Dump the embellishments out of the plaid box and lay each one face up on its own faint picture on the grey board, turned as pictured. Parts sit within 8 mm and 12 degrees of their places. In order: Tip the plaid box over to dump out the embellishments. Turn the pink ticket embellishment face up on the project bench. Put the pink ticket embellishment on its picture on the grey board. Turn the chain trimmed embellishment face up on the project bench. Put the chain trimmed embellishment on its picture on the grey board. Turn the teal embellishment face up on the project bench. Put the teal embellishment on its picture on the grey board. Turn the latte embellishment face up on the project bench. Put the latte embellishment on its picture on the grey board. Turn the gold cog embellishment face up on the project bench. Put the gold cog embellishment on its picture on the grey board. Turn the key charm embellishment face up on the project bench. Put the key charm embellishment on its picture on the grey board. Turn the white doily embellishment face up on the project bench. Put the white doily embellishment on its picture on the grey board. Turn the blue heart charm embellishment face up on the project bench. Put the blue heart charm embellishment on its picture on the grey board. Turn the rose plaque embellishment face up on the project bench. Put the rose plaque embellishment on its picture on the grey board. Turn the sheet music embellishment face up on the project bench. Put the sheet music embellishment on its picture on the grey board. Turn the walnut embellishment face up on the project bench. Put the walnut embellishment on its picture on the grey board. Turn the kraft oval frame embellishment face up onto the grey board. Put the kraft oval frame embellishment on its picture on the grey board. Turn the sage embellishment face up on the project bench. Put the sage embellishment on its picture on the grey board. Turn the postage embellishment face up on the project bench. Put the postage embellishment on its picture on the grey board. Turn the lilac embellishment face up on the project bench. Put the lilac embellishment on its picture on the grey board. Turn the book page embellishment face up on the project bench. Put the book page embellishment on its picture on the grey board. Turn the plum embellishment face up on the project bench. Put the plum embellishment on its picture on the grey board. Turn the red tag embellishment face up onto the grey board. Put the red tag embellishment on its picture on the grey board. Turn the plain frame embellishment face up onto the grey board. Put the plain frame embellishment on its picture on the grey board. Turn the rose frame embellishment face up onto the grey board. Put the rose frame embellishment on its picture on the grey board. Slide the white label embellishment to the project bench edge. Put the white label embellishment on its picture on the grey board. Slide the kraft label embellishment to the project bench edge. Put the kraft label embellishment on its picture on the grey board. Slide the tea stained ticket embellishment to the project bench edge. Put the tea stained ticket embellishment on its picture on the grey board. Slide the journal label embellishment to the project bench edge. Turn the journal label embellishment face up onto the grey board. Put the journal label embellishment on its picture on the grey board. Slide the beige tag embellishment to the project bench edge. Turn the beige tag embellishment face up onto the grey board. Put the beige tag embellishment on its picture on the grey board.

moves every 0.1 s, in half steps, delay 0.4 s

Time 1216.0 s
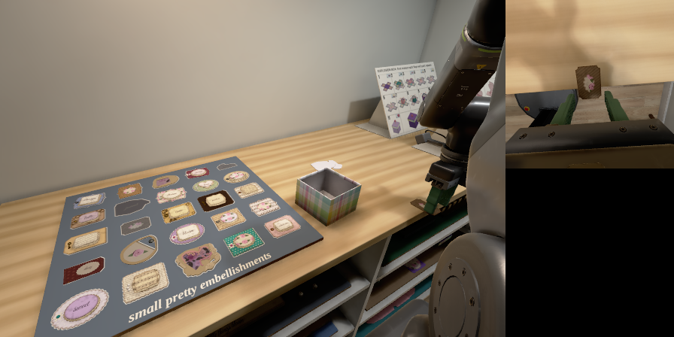C530 R612597372500600500588500548050e578461335

R499504498
hold
hold
R499498498500500500497
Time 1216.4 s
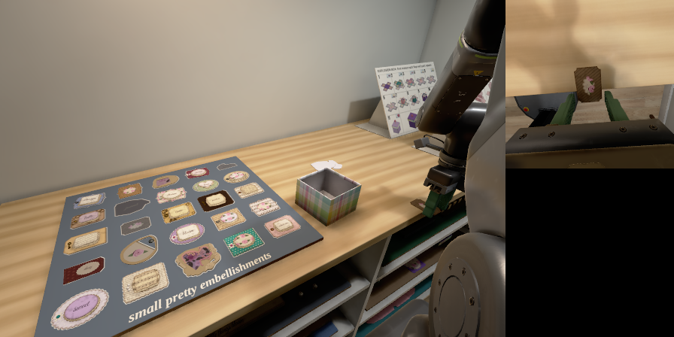C530 R612600372500600500588500548050e579463337

R499498498500500500496
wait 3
R499500498500500500497
hold
R498498499500500500497
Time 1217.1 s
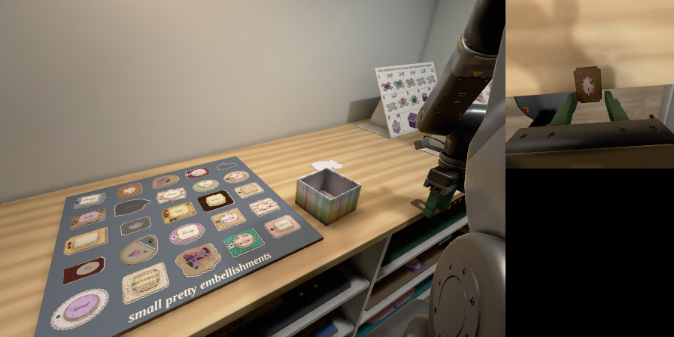C530 R612601372500600500588500548050e579463337

R498498499
hold
hold
hold
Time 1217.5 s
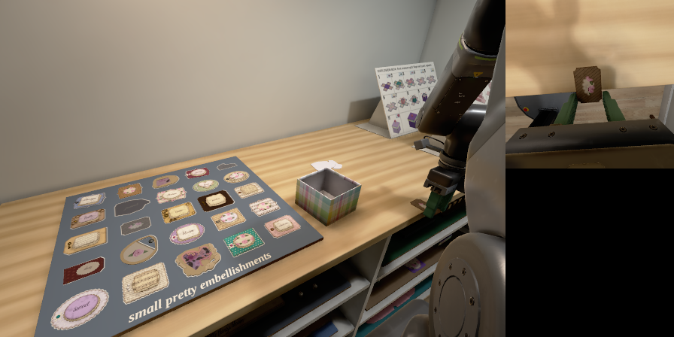C530 R613601372500600500588500548043e579463337

R497488503
R492476510
R484474525
R477480539
R478486541
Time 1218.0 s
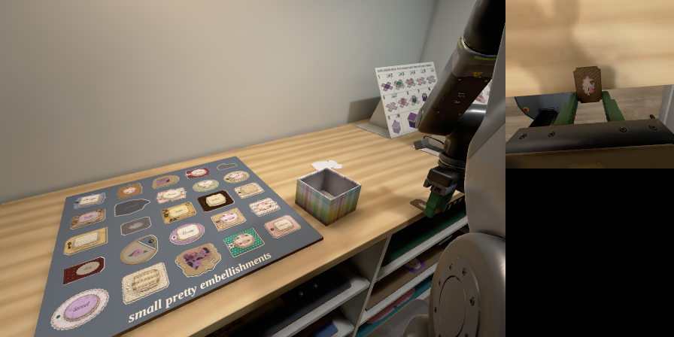C530 R612600373500600500588500548042e578463337

R481488530
R490492515
hold
hold
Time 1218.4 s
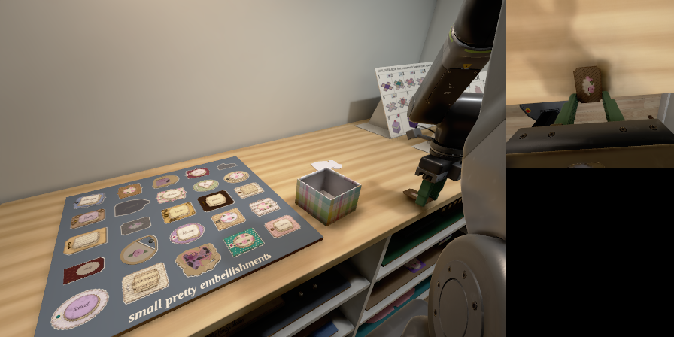C530 R608596380500600500588500548042e574462337

R497480497
R491460496502498499500
R467436494502492499500
R438422492500484500500
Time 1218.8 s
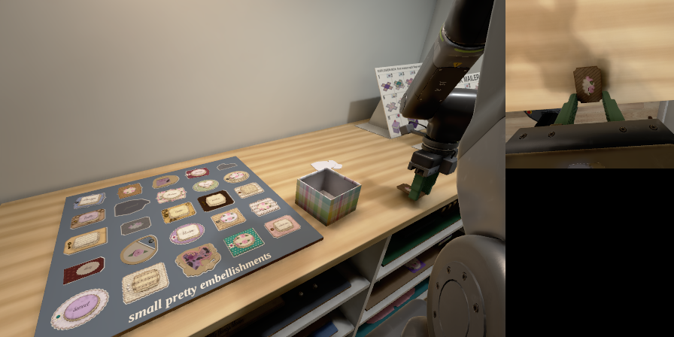C530 R607595382500600500588500548042e574462338

R408432487500476500500
R388452484500472500500
R377472483498468501500
R372486485499466502500
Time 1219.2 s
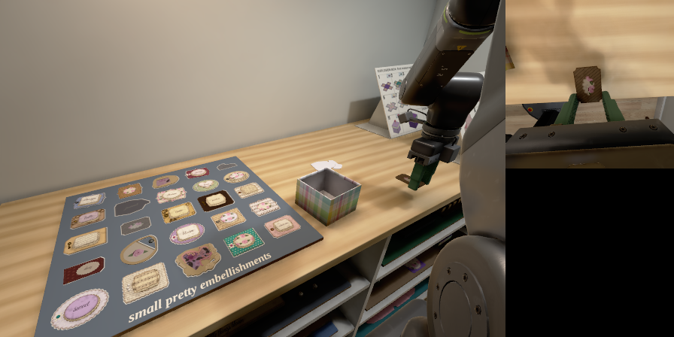C530 R602584382500600501585500552042e570457332

R372494485501466502500
R371498483500466500500
R369500483500466500500
R369500483501468502500
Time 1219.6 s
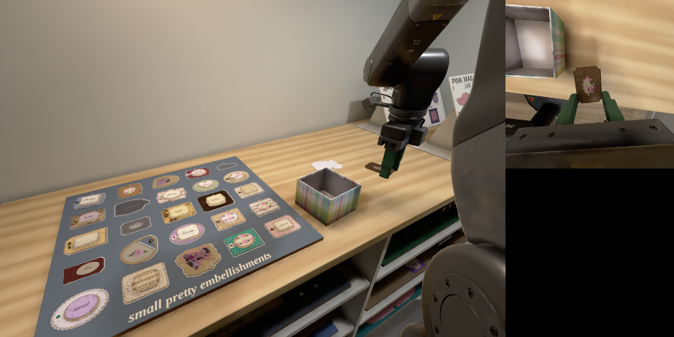C530 R577575379500600500572500570042e556448321

R372500485501468502500
R372500485501466502500
R370500485499466502500
R369500483499466502500
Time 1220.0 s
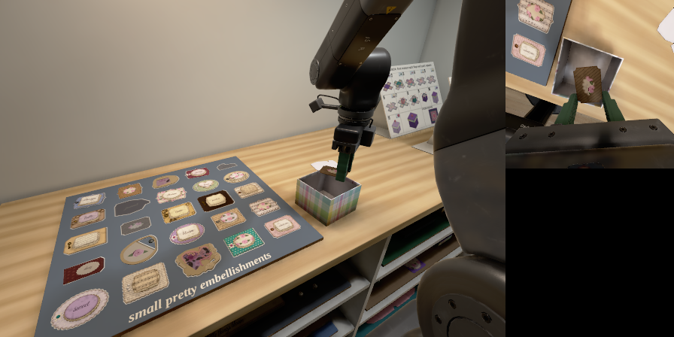C530 R545575375500600500549500587042e541446314

R370502485501466502500
R372500485501466502500
R372500485501466502500
R370500485501466502500
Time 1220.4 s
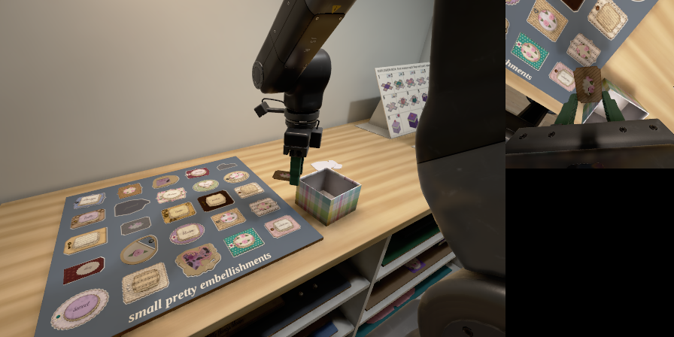C530 R520574372500600500528500596042e532446312

R370502485498466501500
R372502485498468501500
R372504485501468502500
R372508485501466502500
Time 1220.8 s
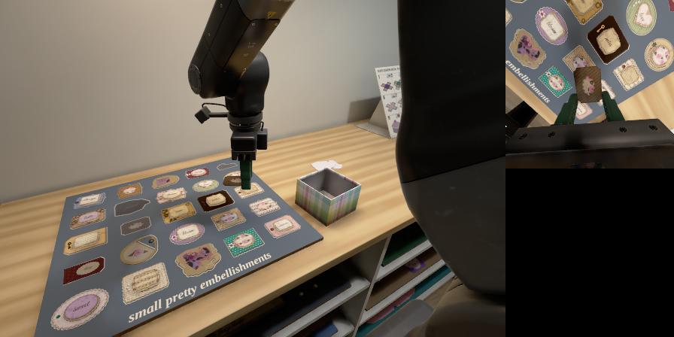C530 R488574368500600500499500600042e516449310

R374518486501466502500
R380534486501468502500
R399560488501474502500
R423580490499480502500
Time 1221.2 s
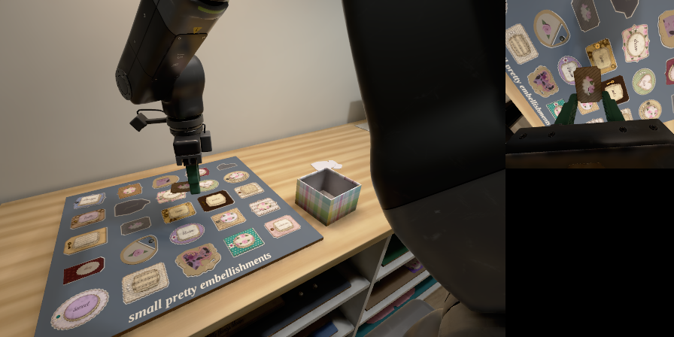C530 R459575364500600500473500596042e502455310

R457576495499488502500
R487560499
R502536501
R504518501500500500507
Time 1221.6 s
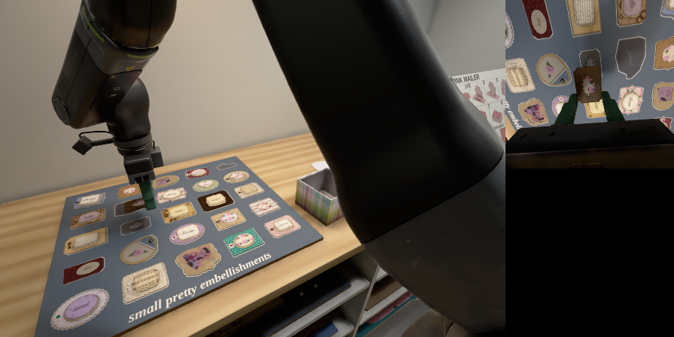C530 R438585362500600500456500590042e489464311

hold
R502500499
hold
hold
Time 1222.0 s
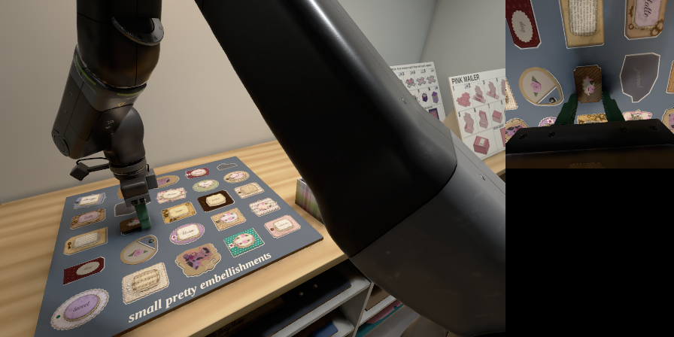C530 R434597361500600499452500588042e481473314

hold
hold
hold
hold
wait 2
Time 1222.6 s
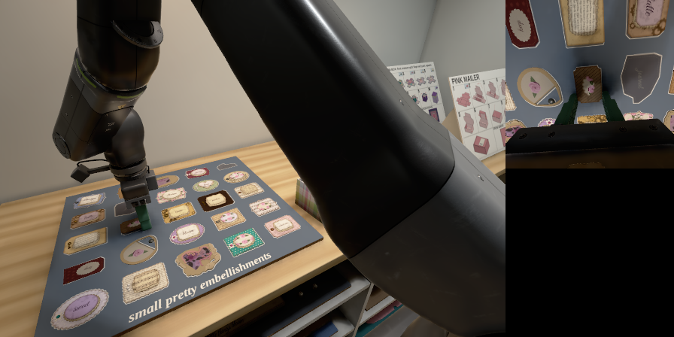C530 R434597361500600499452501588042e480473315

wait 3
R504498501
hold
R504498499
hold
hold
R509484504500506500500
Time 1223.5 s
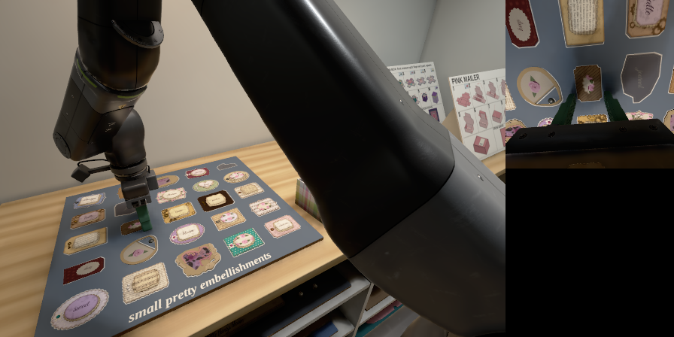C530 R434597362500600499452501588049e480473315

R522468511500514500519
R550462526501534502500
R578466543500554500500
R598474557500568500500
R608484562500578500500
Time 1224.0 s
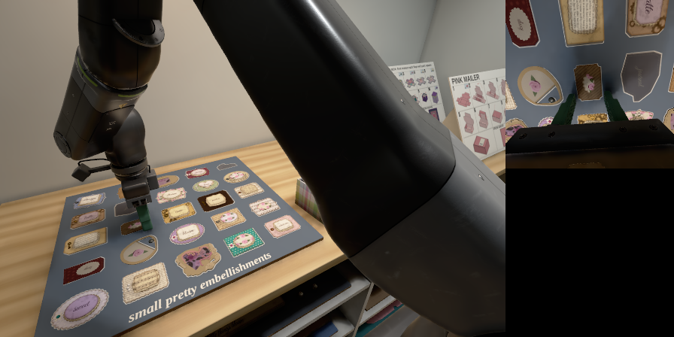C530 R435596362500600499454501589049e481473315

R615492565500582500500
R615496565501582498500
R615496565501580498500
R614496563500580500500
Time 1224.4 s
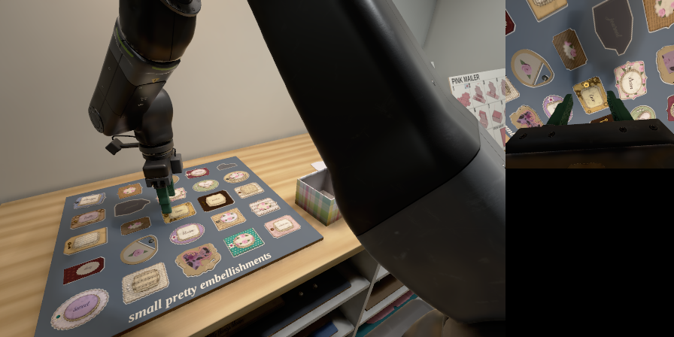C530 R450589371499600500490500599068e491466318

R612496563500582500500
R613498565500582500500
R613498565500580500500
R612498563501580498500
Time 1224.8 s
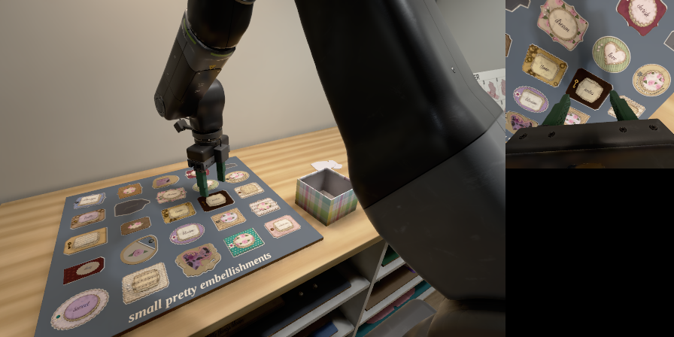C530 R475588386500600500551500586068e504463327

R612496563501580498500
R613496565500582500500
R612498563500582500500
R612498563501580498500
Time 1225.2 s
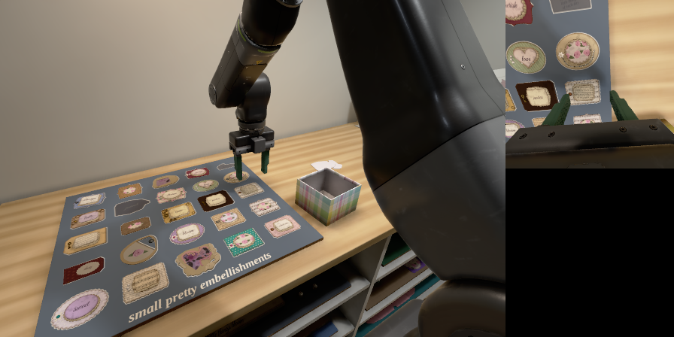C530 R500588400499600500592501539068e516464336

R612500563501580498500
R610506562500580500500
R600518556500574500500
R586526550502562499500
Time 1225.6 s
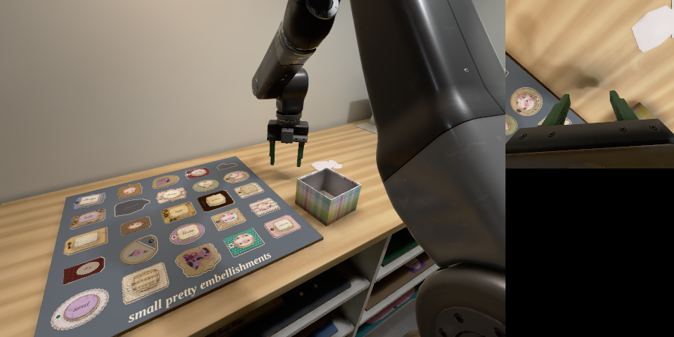C530 R525588415499600500597501477068e529468345

R556530531502540499500
R526528514502520499500
R507516502501508498500
R499504498
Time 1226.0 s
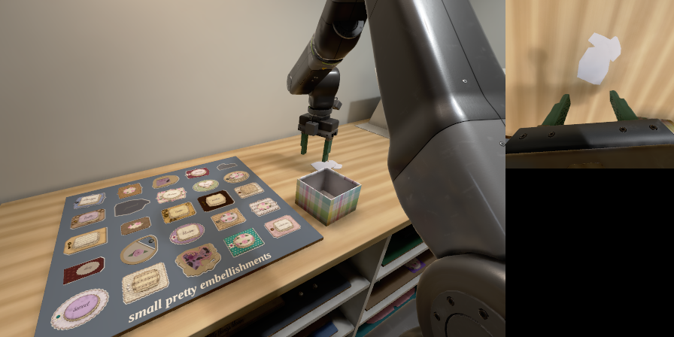C530 R552590431500600500563500422068e543478357

hold
hold
hold
hold
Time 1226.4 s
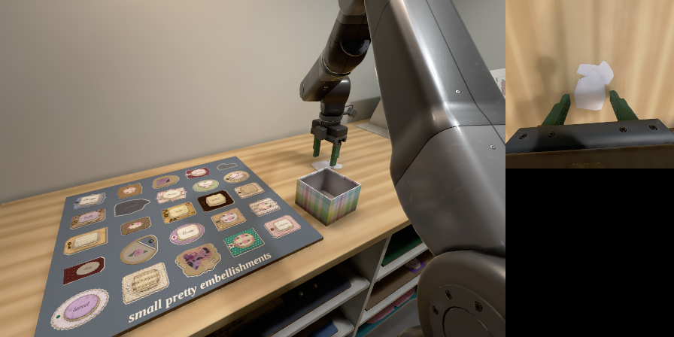C530 R558596434500600500550500414068e545482360

hold
R497498497
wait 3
R497506497
R497514495
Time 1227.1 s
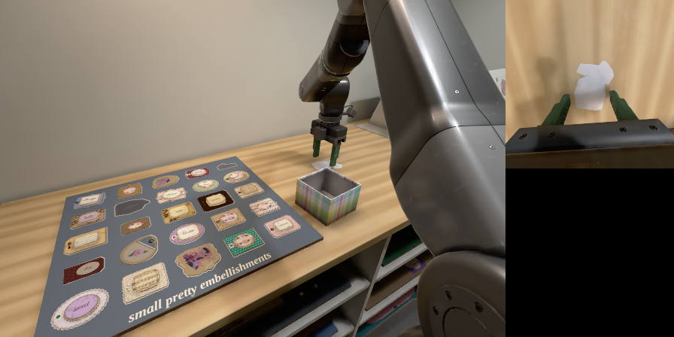C530 R557596434500600500551500414068e545482360

R497518495
R499514496
R499510496
R499506496
R499502498
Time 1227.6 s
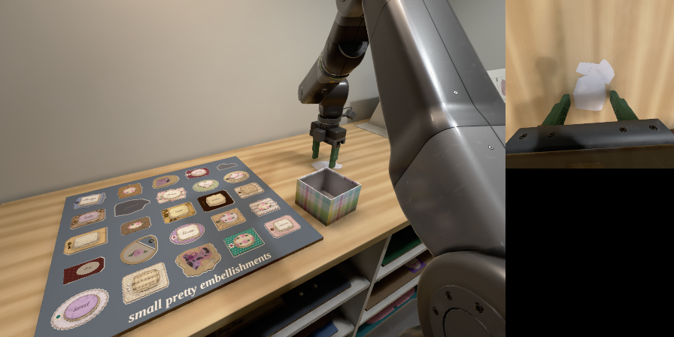C530 R557597434500600500551500414068e545482361

hold
hold
R499500498500500500497
hold
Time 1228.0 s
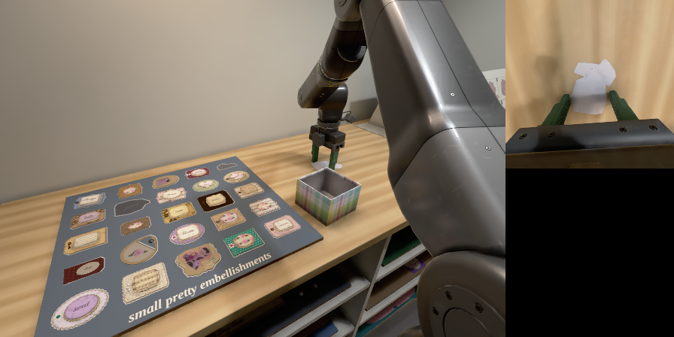C530 R557600433500600500551500414068e544484361

hold
R499500498500500500496
hold
R499500498500500500497
hold
R499500498500502500497
hold
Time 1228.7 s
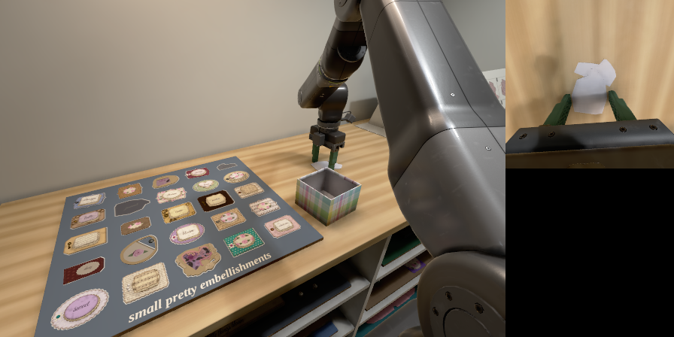C530 R557600433500600500551500414064e545484361

hold
hold
hold
R495500491
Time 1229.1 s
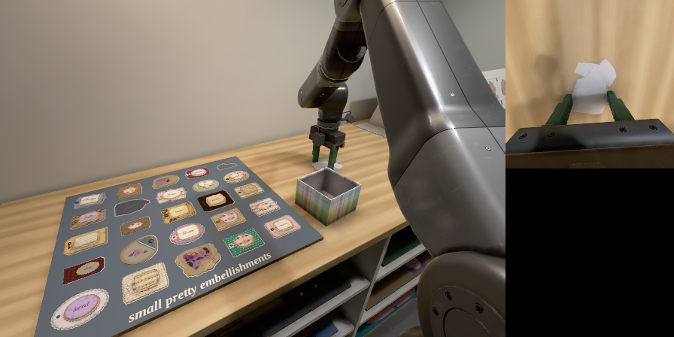C530 R557600433500600500550500413060e545484362

R490500486
R486500485
R485500483
R485500483500498500500
R489500480500496500500
R492500479500494500500
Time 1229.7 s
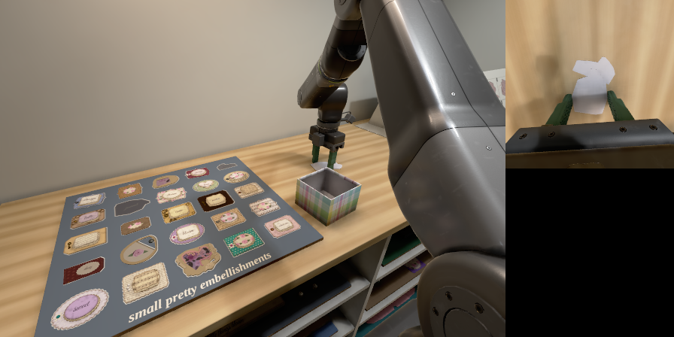C530 R556600432500600500550500413060e544483361

R496500478500490500500
R498500478500488500500
R500500477500488500500
hold
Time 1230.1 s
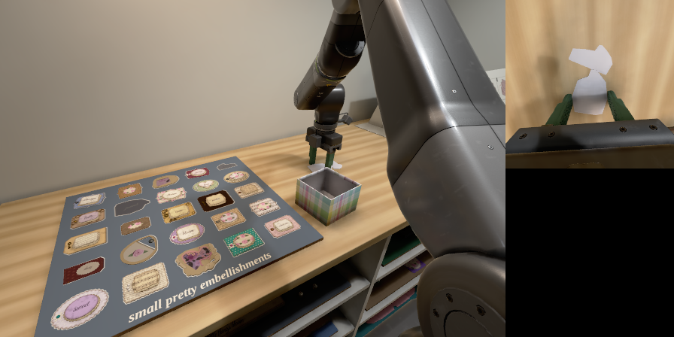C530 R553600428500600500552500414060e542480359

hold
R499500496
R499498498
hold
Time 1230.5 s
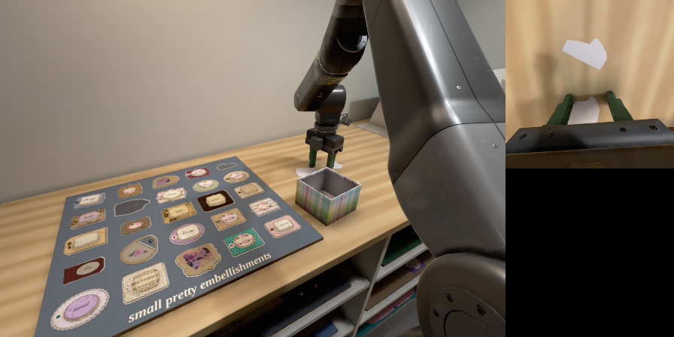C530 R553600425500600500559500419058e542478357

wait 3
R495484497500490500500
R491468496500476500460
R482464496502446499460
R472468497502418499460
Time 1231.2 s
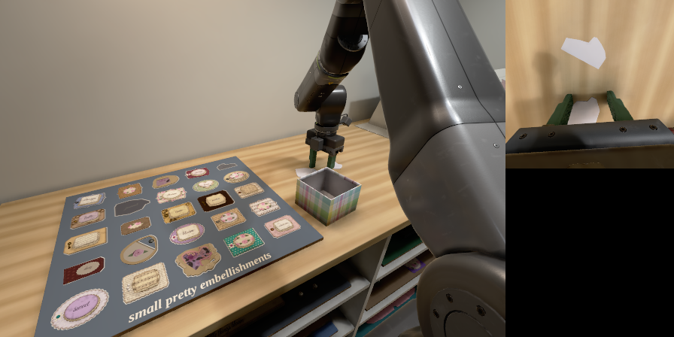C530 R553600425500600500559500419058e542478357

R468476496500404500500
R467482494500400500461
R467488494500400500500
R467492494500400500500
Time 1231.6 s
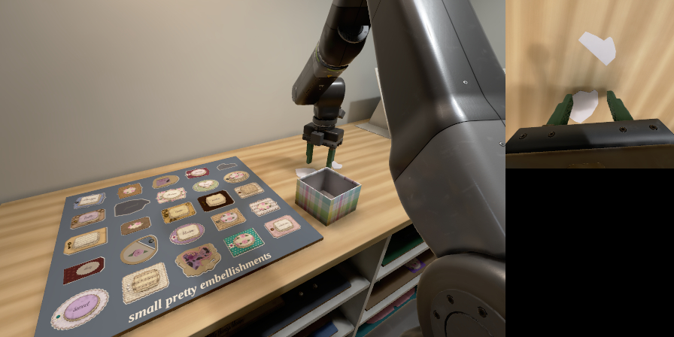C530 R550594424500600501581500441058e541475355

R468496496500400500500
R465498495500400500500
R467500494500400500500
R467502494500400500500
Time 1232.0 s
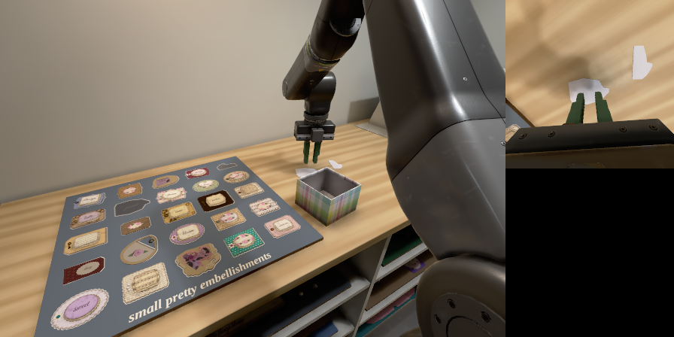C530 R543591424500600500599500513018e538473352

R467506494500402500500
R470510496500408500500
R478516495500430500500
R487520497500458500500
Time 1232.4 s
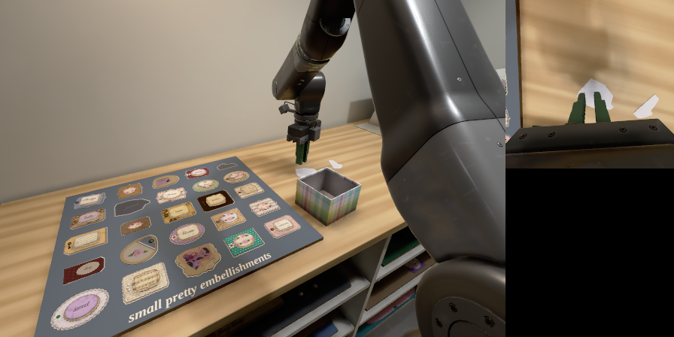C530 R535591423500600500562500579014e534473352

R493512498500480500500
hold
hold
hold
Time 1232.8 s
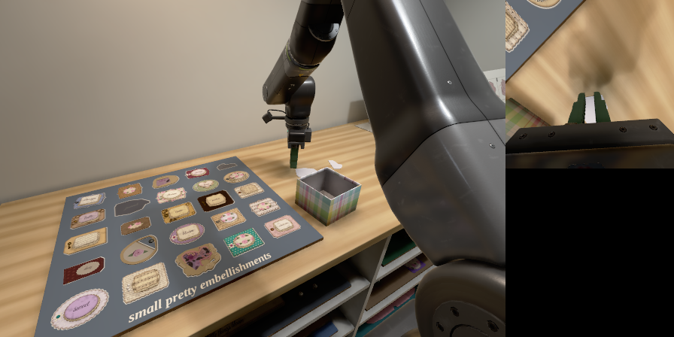C530 R529595422500600499504501600014e530475353

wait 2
R500508500
R501518502
R501518502
R500514500
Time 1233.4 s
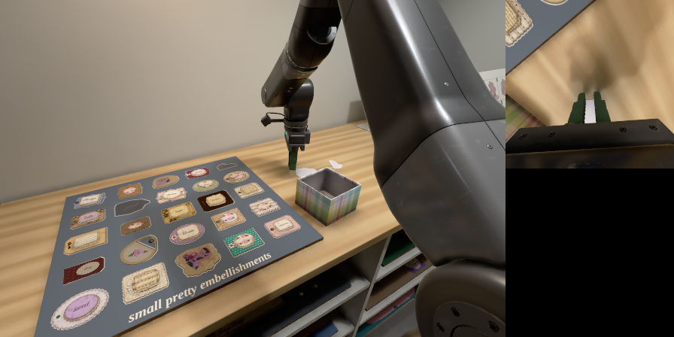C530 R529595422500600499501501600014e530475353

R499510498
R499506498
R499502498
hold
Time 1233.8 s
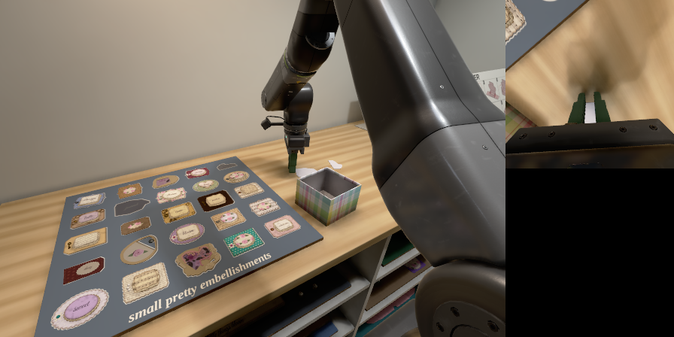C530 R529599423500600499501501600014e529477355

hold
R506502498
R512502499
R520502499500504500500
R526502497500506500500
R527502499500510500500
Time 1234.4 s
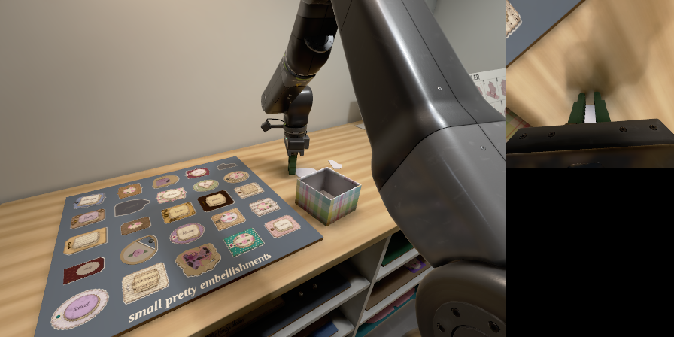C530 R529600423500600499501501600014e529478355

R525502502500516500500
R527502501500518500500
R525502502500518500500
R525502502500518500500
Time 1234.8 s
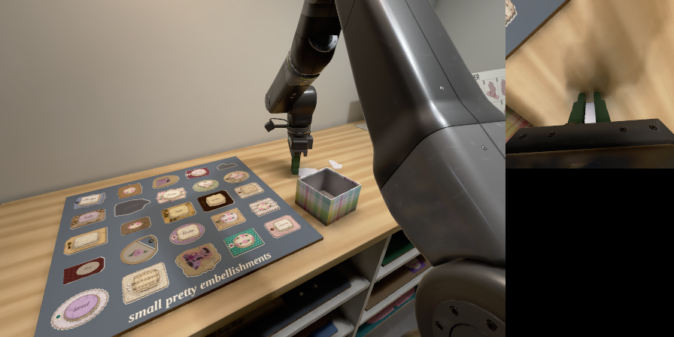C530 R533600423500600500503500600014e531478355

R527502499499518498500
R529502499499520498500
R529502499500520500500
R528502497500518500500
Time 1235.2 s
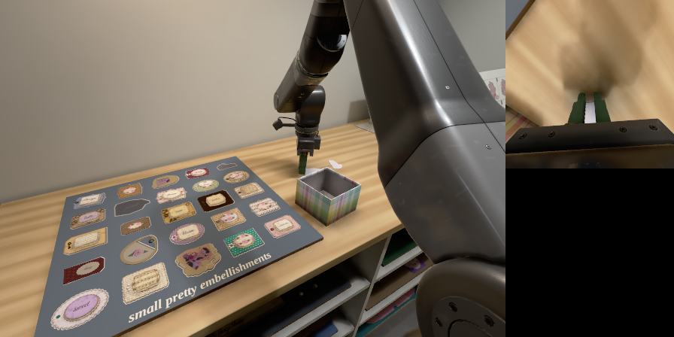C530 R538600424499600500516500599014e534478356

R528502495499518498500
R528502495500520500500
R530502494500520500500
R529502492500520500500
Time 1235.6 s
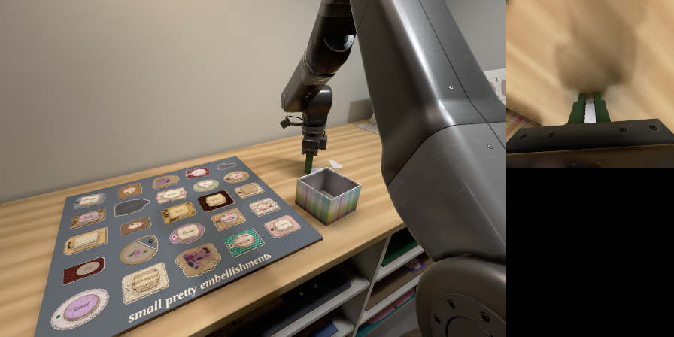C530 R544600425499600500531500595014e538478357

R529502492499520498500
R528502490499520498500
R528502490500520500500
R530502488500520500500
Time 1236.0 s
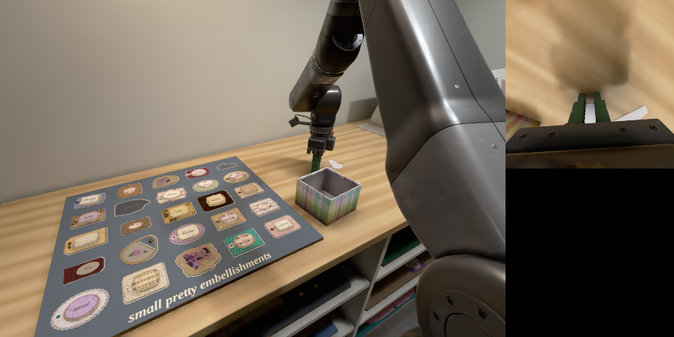C530 R549600424499600500543500590014e541478357

R527502486500520500500
R524502487500520500500
R526502487500520500500
R527502485500520500500
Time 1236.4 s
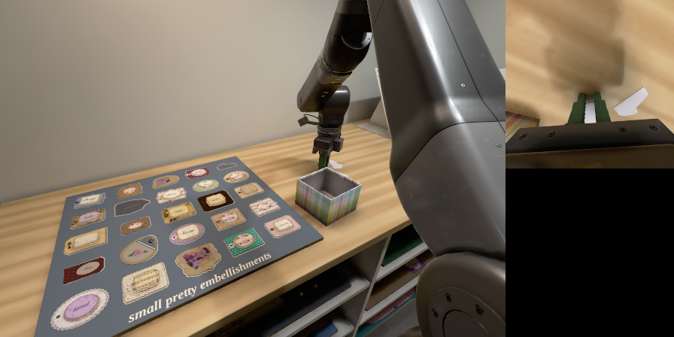C530 R555600423500600500557500582014e544477357

R524502483500520500500
R524502481500520500500
R522502482500520500500
R523502479498522501500
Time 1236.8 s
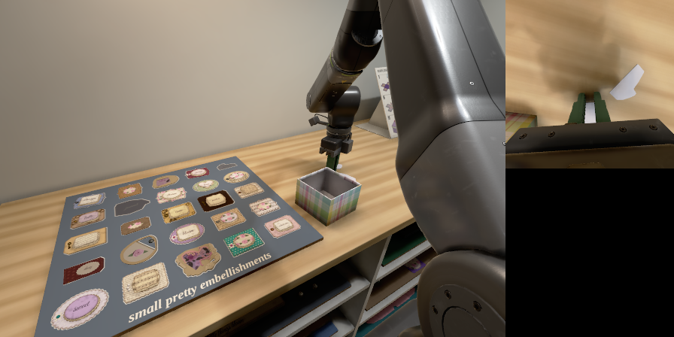C530 R562600420499600501570500571014e548476356

R523502477498522501500
R522502475500520500500
R522502473499516498500
R519502472500514500500
